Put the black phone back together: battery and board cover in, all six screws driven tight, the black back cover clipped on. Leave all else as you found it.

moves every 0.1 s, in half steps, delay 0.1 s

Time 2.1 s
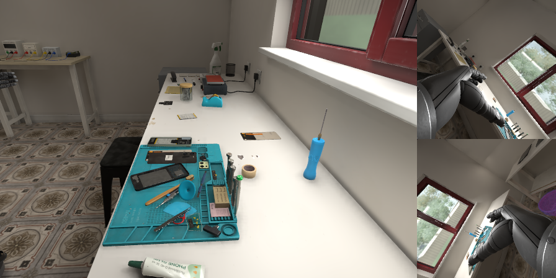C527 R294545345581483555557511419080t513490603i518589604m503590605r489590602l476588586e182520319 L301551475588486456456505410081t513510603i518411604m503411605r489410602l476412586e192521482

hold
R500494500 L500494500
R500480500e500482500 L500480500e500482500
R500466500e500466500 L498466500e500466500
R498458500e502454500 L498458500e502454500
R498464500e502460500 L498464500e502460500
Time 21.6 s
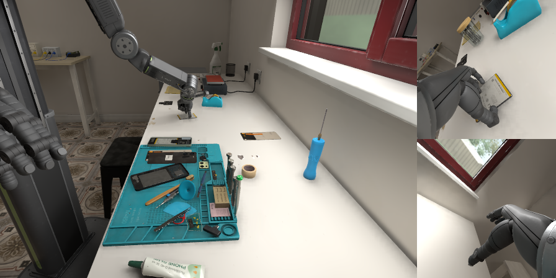C527 R456531298551584481579445471080t513490603i518589604m503590605r489590602l476588586e345510337 L476605524500600500532500405035t513494596i513428596m505463562r491466555l482467550e423520480

L498500500i501507498m500500497l501500498
Lt500492499i501508499m500500497r500500498l500500498
Lt500491499i501509499r500500498
Li501510499m500500497r500500498l501500498
Lt500490499i501511498r500500498l501499498
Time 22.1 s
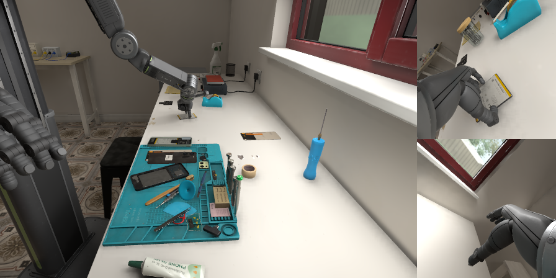C527 R456531298551584481579445471080t513490603i518589604m503590605r489590602l476588586e345510337 L476605524500600500532500405035t513494595i513428595m505463557r491467551l482467546e423520480

hold
Lm500500498r500500498l500500498
hold
L498496500
L498492500m500499498r500499498l500499499
L498488500
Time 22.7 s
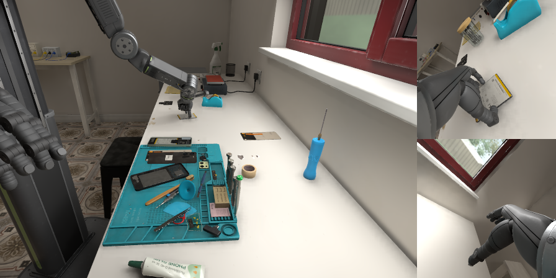C527 R456531298551584481579445471080t513490603i518589604m503590605r489590602l476588586e345510337 L476604524500600500532500405035t513494596i513428595m505463554r492467549l482467544e423520479

L498484500
L498480500
L500478500
L500476500
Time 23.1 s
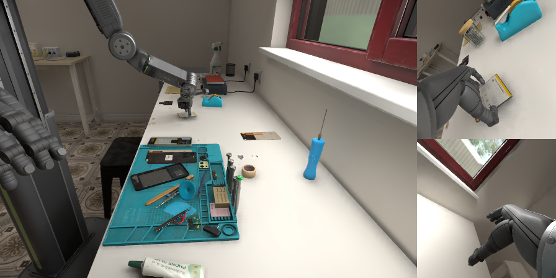C527 R456531298551584481579445471080t513490603i518589604m503590605r489590602l476588586e345510337 L476601524500600500532500405036t513494596i513428595m505462553r492466548l482466543e421520479

L498476502
L498476502
L498480502
hold
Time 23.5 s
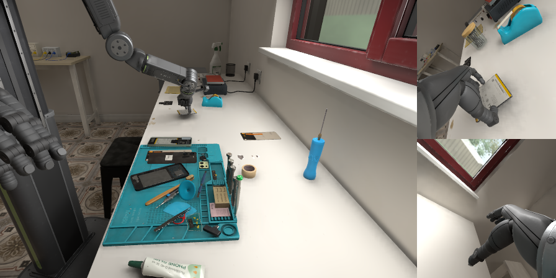C527 R456531298551584481579445471080t513490603i518589604m503590605r489590602l476588586e345510337 L476598524500600500532500405036t513494596i513428595m505462553r492466548l482466543e418521478

L498492500
hold
hold
hold
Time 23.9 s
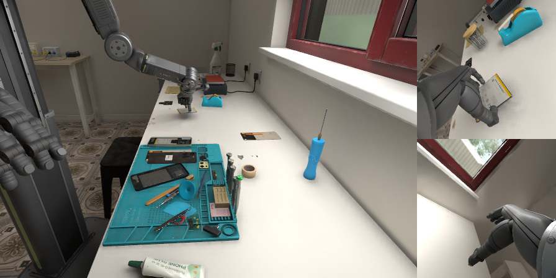C527 R456531298551584481579445471080t513490603i518589604m503590605r489590602l476588586e345510337 L476597524500600500532500405036t513494596i513428595m505462553r492466548l482466543e418521478

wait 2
L499494494501504496500
L498490486501510494500
L496480473502520488500
L496472461504528485500
L494462446505538479500
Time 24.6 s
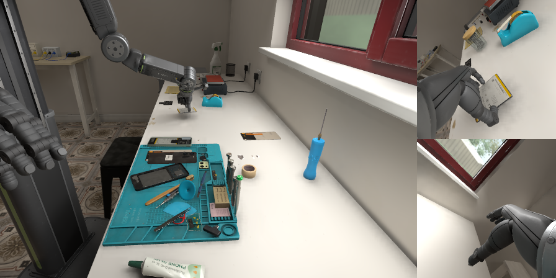C527 R456531298551584481579445471080t513490603i518589604m503590605r489590602l476588586e345510337 L476595521503600500525500403036t513494596i513428595m505462553r492466548l482466543e411523476

L494456434506546475500
L494450424504554472500t501489498r500499499l500499499
L493448418507558471500e383492496
L493450414507560469500e387484521
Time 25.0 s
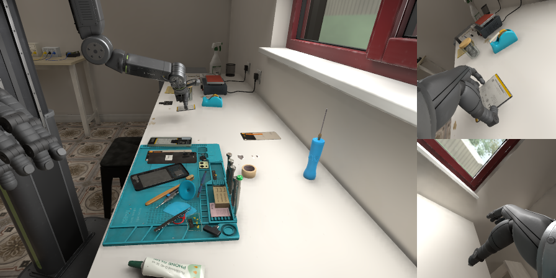C527 R456531298551584481579445471080t513490603i518589604m503590605r489590602l476588586e345510337 L475588511517599501500501400036t513494595i513428595m505462553r492465547l482465543e394523472

L494458410507560469500e397476551
L495470406505562470500e416472572
L493482402504564472500e436468583
L494490400504564474500e456468586
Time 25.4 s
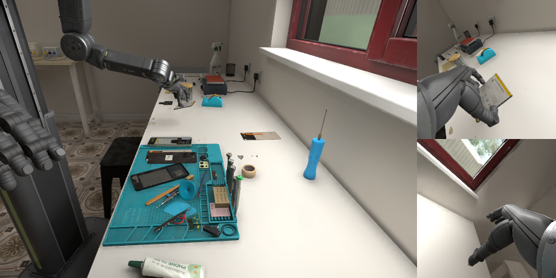C527 R456531298551584481579445471080t513490603i518589604m503590605r489590602l476588586e345510337 L475581496533594497468508406036t513494595i513428595m505462553r492465547l482465543e380520481

L492496399504566476500e470470574
L490500397504566476500e477478553
L490502395505568479500e483484534
L489502393505568483500
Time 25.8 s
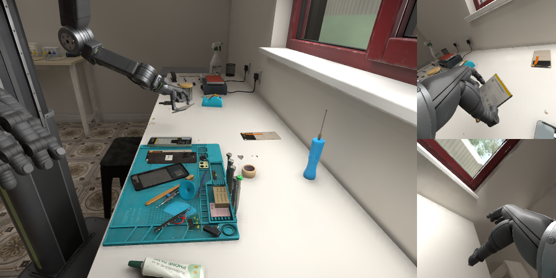C527 R456531298551584481579445471080t513490603i518589604m503590605r489590602l476588586e345510337 L474580480542590486439517423036t513494595i513428595m505462553r492465547l482465543e375516491

L489502391506568487500
L489502391506568489500
L489502391507568491500
L489502391509570493500
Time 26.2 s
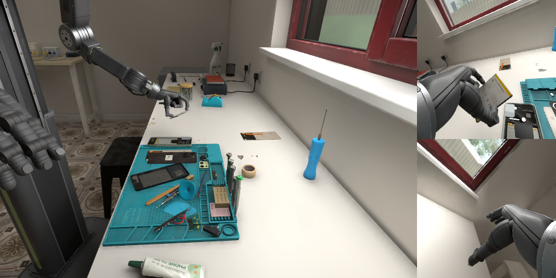C527 R456531298551584481578445471080t513490603i518589604m503590605r489590602l476588586e345510337 L473580462542587474417525451036t513494595i513428595m505462553r492465547l482465543e376515494

L487500391511570496500
L487500393514568498500
L486498395518568499500
L484500396520568501500
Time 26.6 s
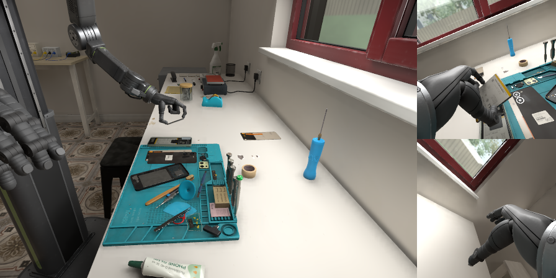C527 R456531298551584481579445471080t513490603i518589604m503590605r489590602l476588586e345510337 L470580443532588466405529486036t513494595i513428595m505462553r492465547l482465543e385515500

L484502398522566501500e602498532
L483504402524566504500e612498522
L483508404526566504500
L482514406528564504500
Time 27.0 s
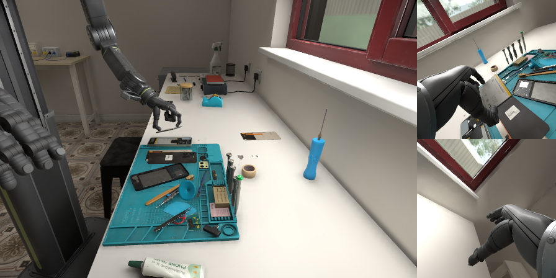C527 R456531298551584481579445471080t513490603i518589604m503590605r489590602l476588586e345510337 L467581426520592467407528524036t513494595i513428595m505462553r492465547l482465543e401515503

L484522410530564505500
L485528419530560505500
L484532421528556504500e647480456
L485530429524550504500e677456441
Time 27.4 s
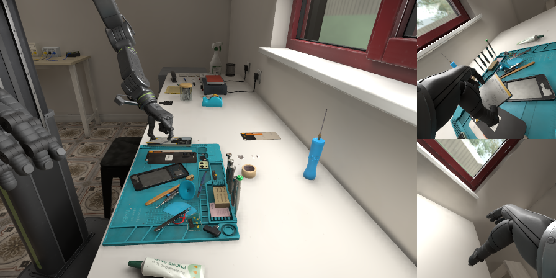C527 R456531298551584481579445471080t513490603i518589604m503590605r489590602l476588586e345510337 L463584411508597477421520557036t513494595i513428595m505462553r492465547l482465543e421515498

L485528439521544505500e705428421
L489526454521538505500e715398384
L491528464521534505500e705370332
L504528476522532501500e670354284
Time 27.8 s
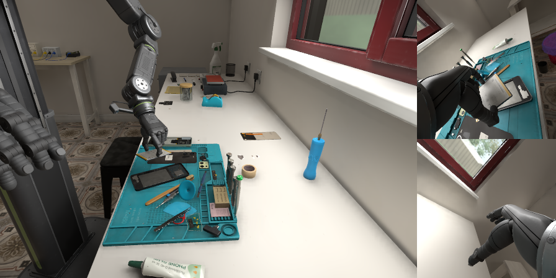C527 R456531298551584481579445471080t513490603i518589604m503590605r489590602l476588586e345510337 L458589399501599486437511577036t513494595i513428595m505462553r492465547l482465543e452503481

L521526485521530497500e608380300
L530524493519526495500e549426358
L524524492515520496500e511472419
L511526492e491502456
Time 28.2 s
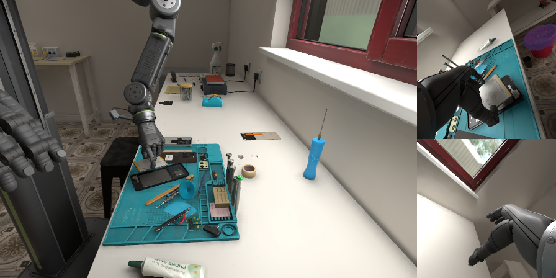C527 R456532298551584481579445471080t513490603i518589604m503590605r489590602l476588586e345510337 L459594396499600496450503587036t513494595i513428595m505462553r492465547l482465543e464489456

L503530494
L501530496504500501500
L500530498
Le486520500
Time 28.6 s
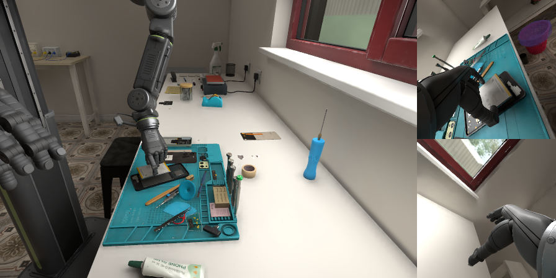C527 R456531298551584481579445471080t513490603i518589604m503590605r489590602l476588586e345510337 L460599395499600499454500589036t513494595i513428595m505462553r492465547l482465543e462492453

L500510500
hold
hold
hold
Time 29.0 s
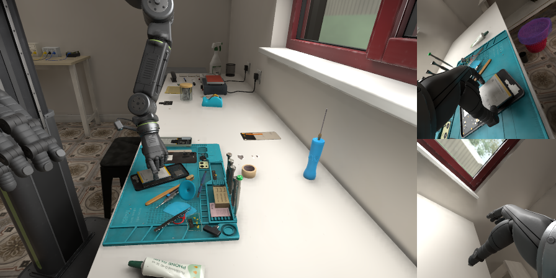C527 R456531298551584481579445471080t513490603i518589604m503590605r489590602l476588586e345510337 L460601395499600500453500588036t513494595i513428595m505462553r492465547l482465543e460493453

hold
hold
L500502502500502498500
L502504502
L502506502503502496500
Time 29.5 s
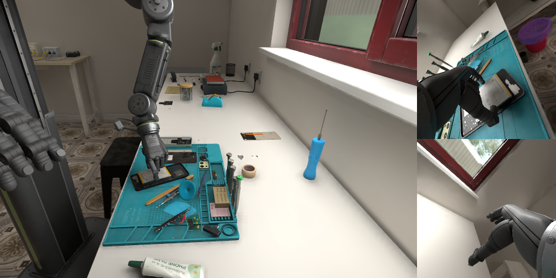C527 R456531298551584481579445471080t513490603i518589604m503590605r489590602l476588586e345510337 L460601395500600500454500589036t513494595i513428595m505462553r492465547l482465543e460494453

L502506500503502496500
L502504500
hold
hold
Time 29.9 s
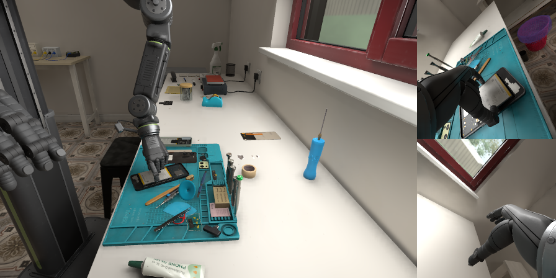C527 R456531298551584481579445471080t513490603i518589604m503590605r489590602l476588586e345510337 L461602394501600501454499589036t513494595i513428595m505462553r492465547l482465543e460494452

hold
hold
Lt499489499i501511499r500499500
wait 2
L498500502
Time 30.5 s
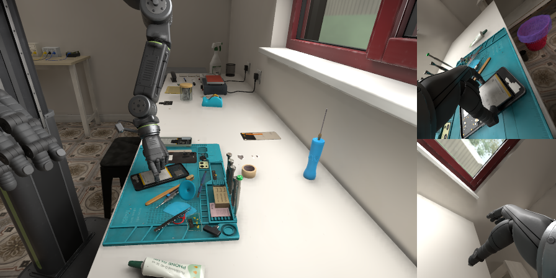C527 R456531298551584481579445471080t513490603i518589604m503590605r489590602l476588586e345510337 L461602394501600501454499589025t512486595i514436595m505462553r492464547l482465543e460494452

L497504504t501497499i500502498
Lt500508497i499491498m500501507r500502506l501502505e494512511
Lt500509498i499490499
hold
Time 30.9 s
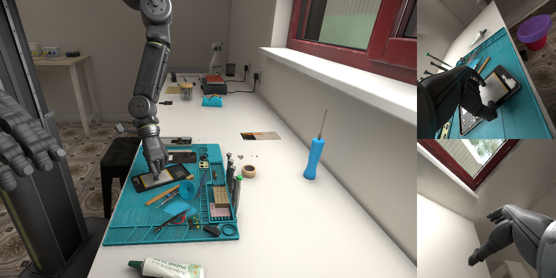C527 R456531298551584481579445471080t513490603i518589604m503590605r489590602l476588586e345510337 L460603395501600501454499589029t513489592i513432593m505464558r492466551l482466546e459495453

Lm500500504r500500502
Lm500500503r500500502l500500501
Lt500502501i500499501l500500501
Lt500506507i500494507r500500502l500500501
Ll500500501
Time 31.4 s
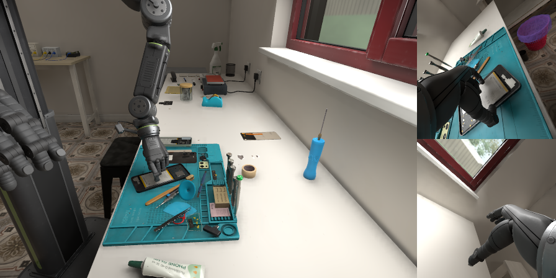C527 R456531298551584481579445471080t513490603i518589604m503590605r489590602l476588586e345510337 L460603395501600501455499589034t513493593i513428594m505464562r492466554l482467548e459495454

Ll500500501
Lt500502502i500495503l500500501
hold
Li500494501
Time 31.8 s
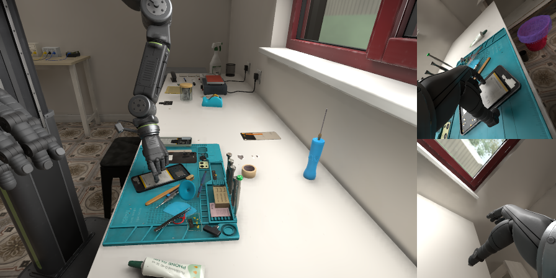C527 R456531298551584481578445471080t513490603i518589604m503590605r489590602l476588586e345510337 L460602395502600501454500589041t513498599i512427600m505463562r492466555l482467549e459495454

L500502502i500493501
L500500502i501492501e503490482
L500496502i501492500e507486481
L500492502
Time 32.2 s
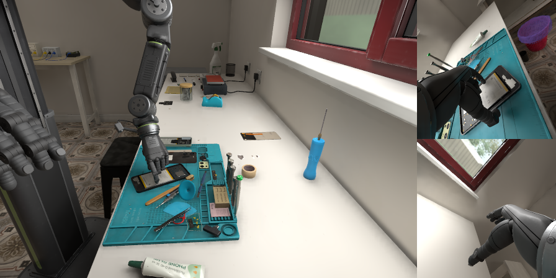C527 R456531298551584481579445471080t513490603i518589604m503590605r489590602l476588586e345510337 L460602395502600501454500589043t513499600i513422601m505463562r492466555l482467549e460494453

L500490502i500496499
L500486502500500500500i500502500
L499488504i499504500
hold
